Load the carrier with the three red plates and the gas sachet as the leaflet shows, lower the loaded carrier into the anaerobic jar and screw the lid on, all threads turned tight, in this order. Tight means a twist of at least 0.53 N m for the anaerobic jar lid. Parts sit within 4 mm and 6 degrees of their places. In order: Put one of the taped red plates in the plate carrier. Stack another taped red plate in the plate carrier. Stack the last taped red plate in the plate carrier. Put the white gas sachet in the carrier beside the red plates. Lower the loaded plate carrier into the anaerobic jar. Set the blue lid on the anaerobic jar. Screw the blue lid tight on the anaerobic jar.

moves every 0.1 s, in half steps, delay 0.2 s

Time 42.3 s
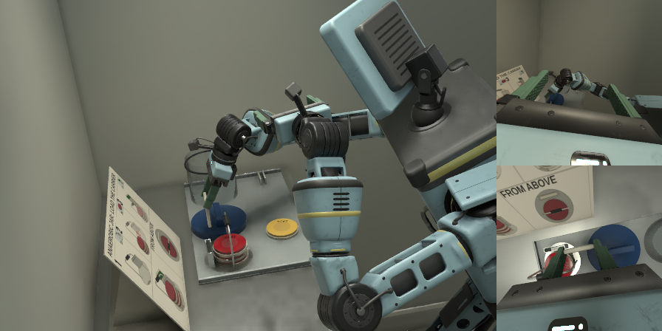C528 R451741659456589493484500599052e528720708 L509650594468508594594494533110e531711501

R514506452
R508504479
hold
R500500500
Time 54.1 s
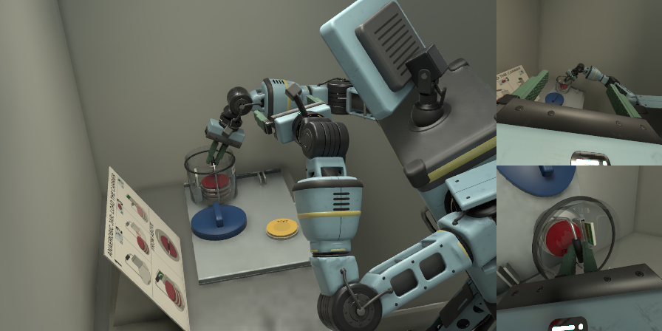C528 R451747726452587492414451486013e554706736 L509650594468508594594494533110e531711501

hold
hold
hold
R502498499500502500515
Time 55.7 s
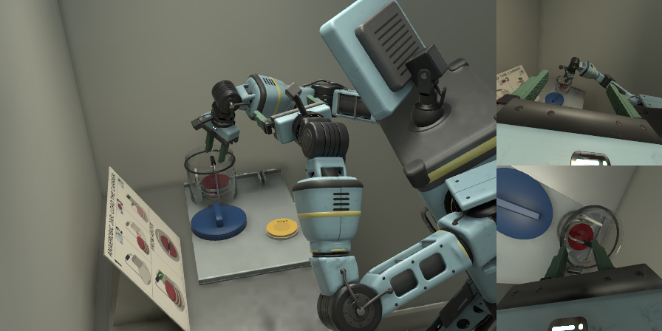C528 R455735713475594523437466570045e541704727 L509650594468508594594494533110e531711501

R501500453489574496500
R503502453489576496500e465478461
R502502451488576499500e476464471
R501500453488574503500e481462478
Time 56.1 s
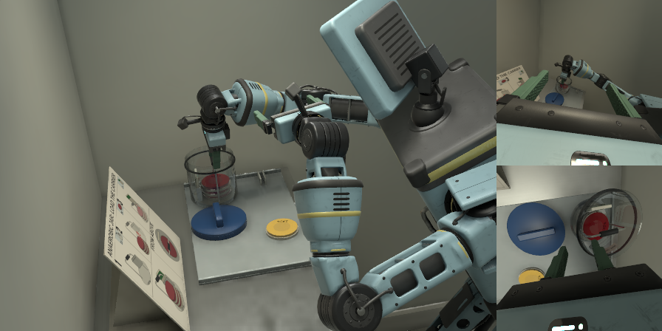C528 R456735703493597524483475595045e531703717 L509650594468508594594494533110e531711501

R498504452486574504500e483478477
R498508452486576504500
R498516452487576506500
R498526457489574505500
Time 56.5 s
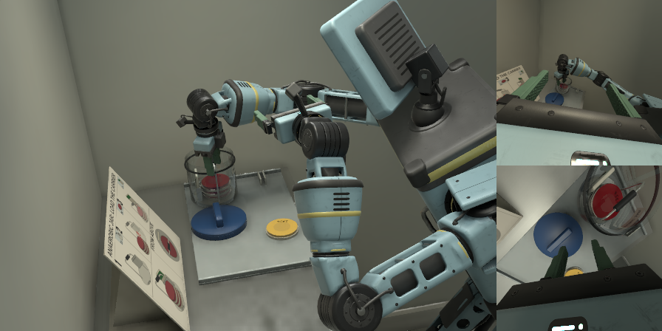C528 R456736693503599516537484591045e526696711 L509650594468508594594494533110e531711501

R499540463489574505500
R498556470490574507500
R498578481491568509500
R499590492493560510500
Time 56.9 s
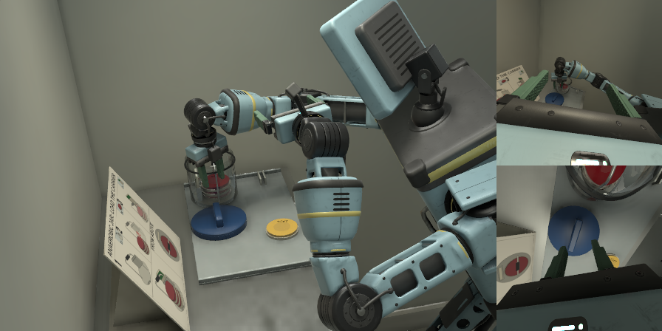C528 R456742684505600505581492559045e524700708 L509650594468508594594494533110e531711501

R499574498497544508500
R497546499498528505500
R499522498499514503500
hold
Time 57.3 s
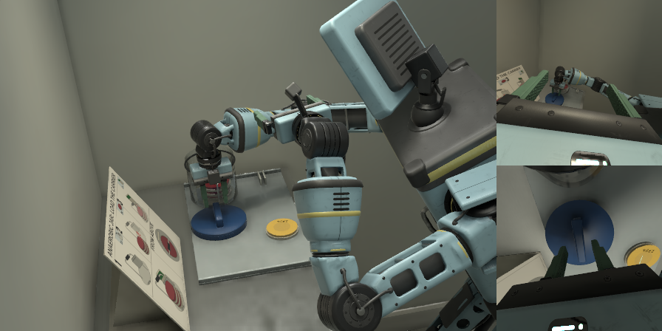C528 R455758682501600500597499524045e526709710 L509650594468508594594494533110e531711501

hold
hold
R502512499500502500500
R504524498500506500500
R504532498
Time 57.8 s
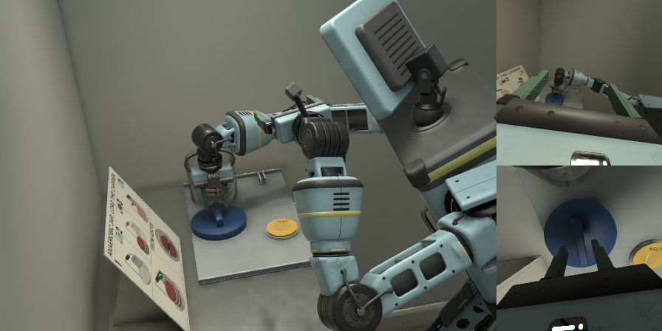C528 R455760682500600500598500519045e527711710 L509650594468508594594494533110e531711501

R500530500
R500518500
R500506500
hold
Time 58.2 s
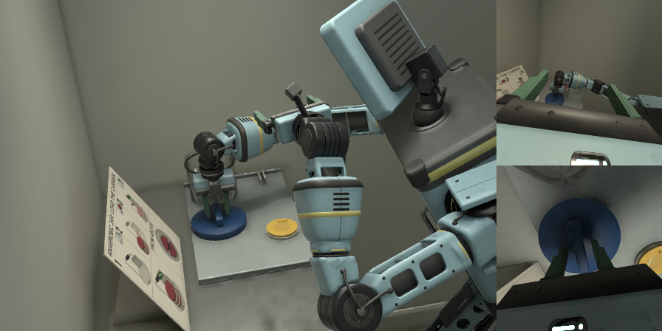C528 R456767682500600500599500517045e527713710 L509650594468508594594494533110e531711501

R500500500500500500465
hold
hold
hold
hold
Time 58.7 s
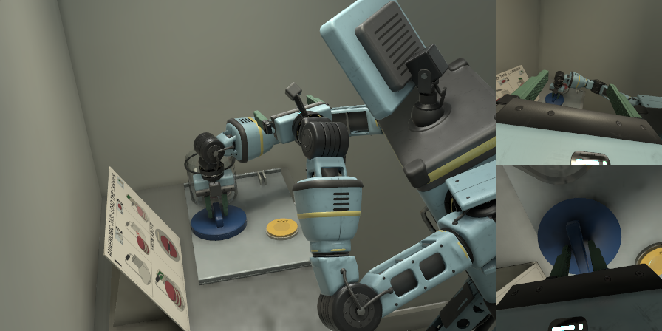C528 R456767682500600500599500517026e528714710 L509650594468508594594494533110e531711501

hold
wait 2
R500488500500492500500
R499474498500482500500
R500450496500468500500
